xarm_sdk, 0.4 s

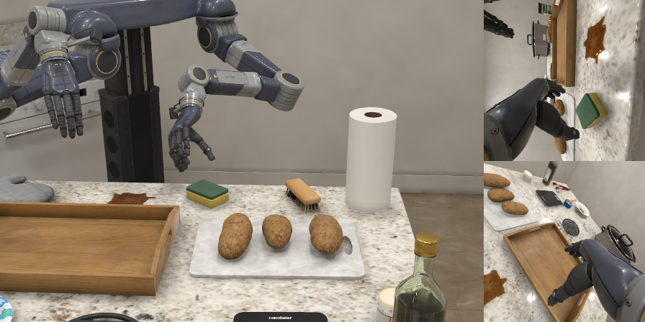R 379 -448 252, 1 1 -100, 95 -32 0, 96, tips 15 -12 123, 21 106 124, 4 106 125, -13 107 122, -28 104 102. L 442 -158 96, 67 4 -74, -12 99 -5, 86, tips 15 4 124, 21 -97 126, 4 -97 125, -12 -98 122, -28 -98 106. Camera 1719 -1094 761, -70 60 -39, 65 76 -1
right.set_servo_cartesian([378.9, -447.8, 251.7, 179.7, -0.5, 71.3])
right.set_gripper_position(850)
right.move_thumb(14.9, -12.0, 123.1)
right.move_index(21.1, 105.6, 124.2)
right.move_middle(3.9, 106.3, 125.3)
right.move_ring(-12.6, 106.7, 121.6)
right.move_little(-28.1, 104.4, 102.2)
left.set_servo_cartesian([441.7, -157.6, 96.0, -176.0, 41.7, -170.2])
left.set_gripper_position(760)
left.move_thumb(15.1, 3.6, 124.4)
left.move_index(21.0, -97.0, 125.7)
left.move_middle(4.1, -97.5, 125.3)
left.move_ring(-12.5, -97.9, 121.6)
left.move_little(-28.2, -98.2, 105.5)

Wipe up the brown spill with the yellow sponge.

right.set_servo_cartesian([379.0, -447.8, 251.7, 179.7, -0.5, 71.3])
left.set_servo_cartesian([462.2, -155.1, 57.1, -176.0, 41.7, -170.2])
left.set_gripper_position(758)
left.move_thumb(15.2, 3.1, 124.4)
left.move_index(21.0, -96.9, 124.8)
left.move_middle(4.1, -97.6, 125.3)
left.move_ring(-12.5, -97.7, 121.6)
